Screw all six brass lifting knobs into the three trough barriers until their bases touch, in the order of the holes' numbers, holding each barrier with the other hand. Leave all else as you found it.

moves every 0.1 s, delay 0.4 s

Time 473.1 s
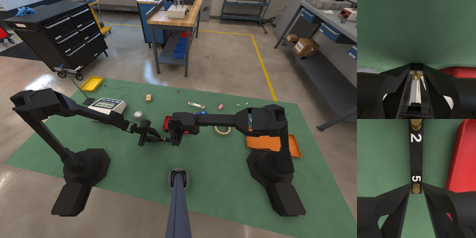C555 R495659326503600502504498600021 L472660329584553488511505599019 E500555

R497490501499424500500
R498490502499424500500
R497489502499423500500
R496489502499423501500
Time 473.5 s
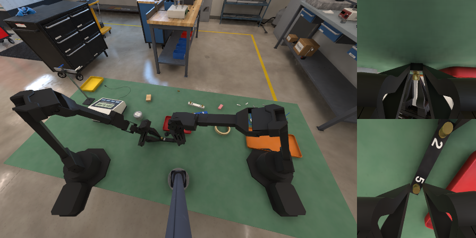C555 R495659326503600502452500588021 L472660329584553488511505599019 E500555

R496490502499423501500
R495490502499424501500
R495490502499423501500
R495490502499423501500
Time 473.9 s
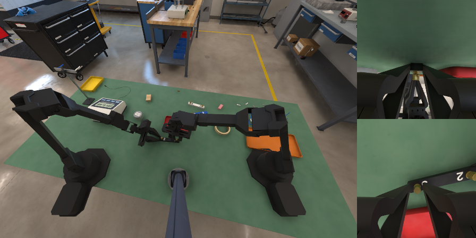C555 R496659326504600502402503518021 L472660329584553488511505599019 E500555

R495490502499423501500
R494490502500423501500
R494490502500423501500
R494490502499423501500
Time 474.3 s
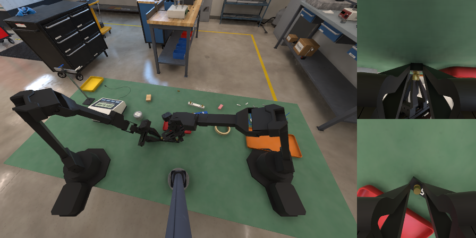C555 R496659326504600502424504435021 L472660329584553488511505599019 E500555

R494490501499423501500
R494490501499423501500
R494490501499423501500
R494490501499423501500
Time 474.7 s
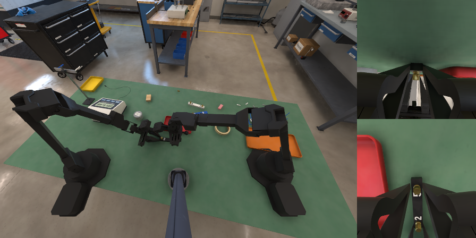C555 R496659326504600502504502400021 L472660329584553488511505599019 E500555

R495490501499423501500
R495490501499423501500
R495490501499423501500
R495490500499423501500
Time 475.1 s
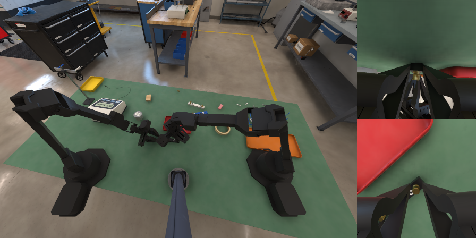C555 R496659326504600502580498440021 L472660329584553488511505599019 E500555

R496490500499423501500
R496490500499427501500
R496490500500447502500
R497490500500472502500
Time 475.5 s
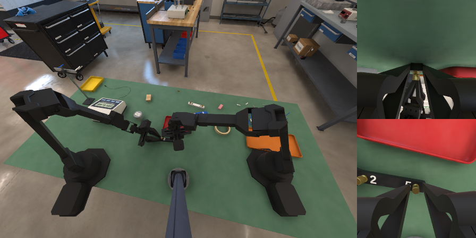C555 R495659326503600502597496525021 L472660329584553488511505599019 E500555

R497490500
hold
R497489500501499502479
hold
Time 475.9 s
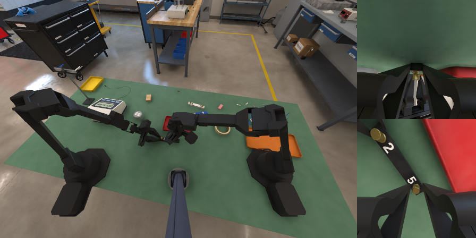C555 R495659326503600502553497585021 L472660329584553488511505599019 E500555

hold
hold
R497489501501503503500
R497490501501524503500
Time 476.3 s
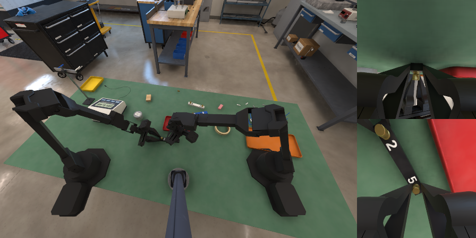C555 R495659326503600502550497587012 L472660329584553488511505599019 E500555

R497490501501549504500
R497490501502567504500
R497489501502574504500
R497489501502576504500
R497489501502577504500
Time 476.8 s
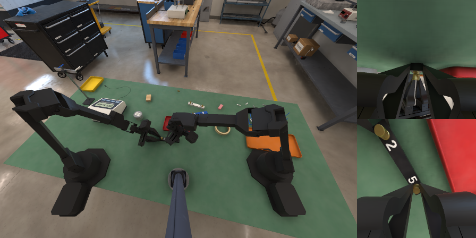C555 R495659326503600502555496584011 L472660329584553488511505599019 E500555

R496490501502577504500
R496490501502577504500
R496490501502577504500
R496490501502577504500
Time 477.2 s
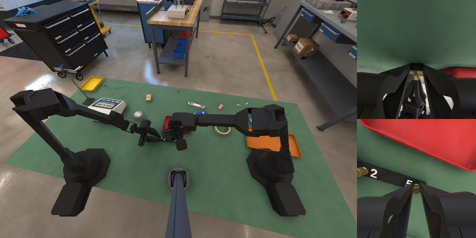C555 R495659326503600502598497518011 L472660329584553488511505599019 E500555

R496490501502577504500
R496490501502577504500
R496490501502577504500
R496490501502577504500
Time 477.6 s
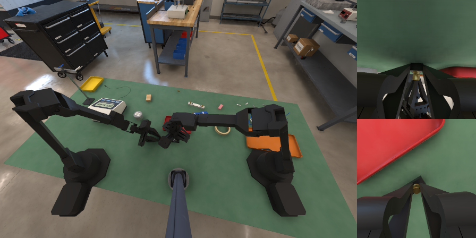C555 R495659326503600502575499434011 L472660329584553488511505599019 E500555

R496490501502577504500
R496490501502577504500
R496490501502577504500
R496490501502577504500
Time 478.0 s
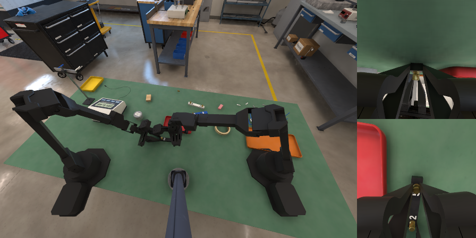C555 R495659326503600502496502400011 L472660329584553488511505599019 E500555

R496490501502577504500
R496489501502577504500
R496489501502577504500
R496489501502577504500
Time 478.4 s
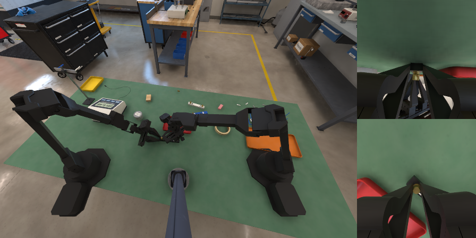C555 R495659326503600502419504441011 L472660329584553488511505599019 E500555

R496489501502577504500
R496489501502577504500
R496490501502577505500
R496490502502573504500
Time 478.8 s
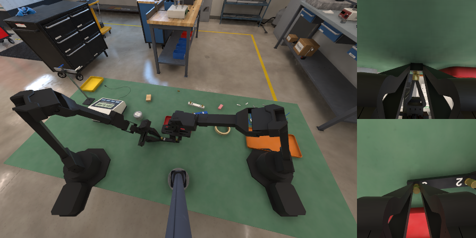C555 R495659326503600502404502526011 L472660329584553488511505599019 E500555

R496490502502553504500
hold
R496490502501511503500
hold
